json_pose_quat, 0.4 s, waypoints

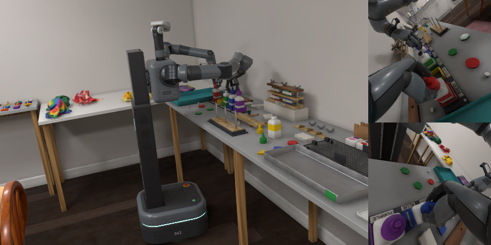R 530 54 131, 0 0 -100, -71 71 0, 29, tips 17 24 123, 26 70 124, 6 69 124, -13 40 63. L 493 319 128, 1 -1 -100, -17 99 -1, 26, tips 19 -26 123, 26 -72 125, 6 -65 123, -13 -41 61. Base. Camera -246 -2224 669, 17 94 -29, 97 -21 -10
{"right": {"position": [0.530, 0.054, 0.131], "rotation": [0.001, 0.383, -0.924, 0.002], "gripper": 0.029, "thumb": [0.017, 0.024, 0.123], "index": [0.026, 0.070, 0.124], "middle": [0.006, 0.069, 0.124], "ring": [-0.013, 0.040, 0.063]}, "left": {"position": [0.493, 0.319, 0.128], "rotation": [0.002, -0.086, 0.996, -0.003], "gripper": 0.026, "thumb": [0.019, -0.026, 0.123], "index": [0.026, -0.072, 0.125], "middle": [0.006, -0.065, 0.123], "ring": [-0.013, -0.041, 0.061]}, "base": [0.000, 0.000, 0.000]}

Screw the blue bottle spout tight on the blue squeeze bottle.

{"right": {"position": [0.530, 0.053, 0.131], "rotation": [-0.005, 0.242, -0.970, 0.003], "gripper": 0.014, "thumb": [0.018, 0.034, 0.121], "index": [0.026, 0.065, 0.124], "middle": [0.006, 0.063, 0.123], "ring": [-0.013, 0.040, 0.059]}, "left": {"position": [0.492, 0.318, 0.129], "rotation": [0.002, -0.084, 0.996, -0.002], "gripper": 0.012, "thumb": [0.019, -0.027, 0.123], "index": [0.026, -0.071, 0.125], "ring": [-0.013, -0.041, 0.060]}}
